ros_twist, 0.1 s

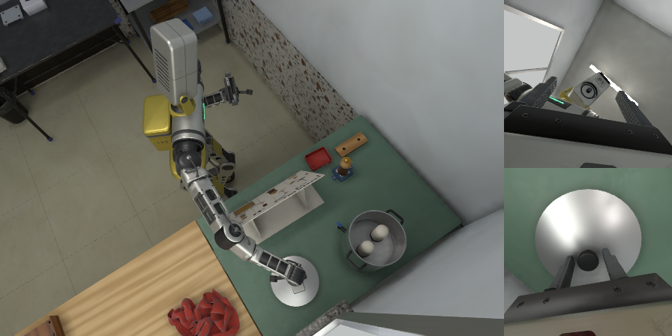R 394 -628 41, 1 -1 -100, -22 98 -1, 52. L 218 148 366, 10 -47 88, -10 87 47, 110. Base. Camera 354 -738 1525, -6 40 -92, 99 -8 -10

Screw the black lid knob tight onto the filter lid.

right_twist: {linear: {x: 0.000, y: 0.000, z: 0.000}, angular: {x: 0.00, y: 0.00, z: 0.00}}
right_gripper: {position: 0.058}
left_twist: {linear: {x: 0.000, y: 0.000, z: 0.000}, angular: {x: 0.00, y: 0.00, z: 0.00}}
left_gripper: {position: 0.110}
cmd_vel: {linear: {x: 0.000, y: 0.000}, angular: {z: 0.00}}
